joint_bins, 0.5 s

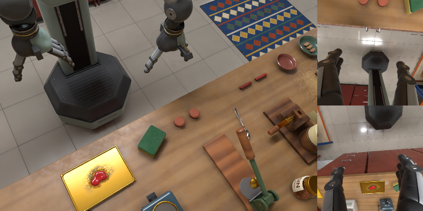R joints -29 139 54 121 -75 41 71, 429 -227 213, 0 0 -100, 0 100 0, 126, tips 0 -75 145, 23 74 147, 0 74 147, -23 74 147. L joints 128 25 -117 97 -76 32 -112, 541 142 151, 0 0 -100, 0 -100 0, 126, tips 0 76 145, 23 -74 147, 0 -74 147, -23 -100 131. Torso joints 608. Camera 943 -241 849, -34 34 -88, 53 84 12

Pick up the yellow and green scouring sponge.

128 128 128 128 128 128 128 255 128 128 128 128 128 128 128 128 128 128 128 128 113 121 149 121 115 100 143 255 128 127 127 128 129 127 128 129 127 128 129 129 127
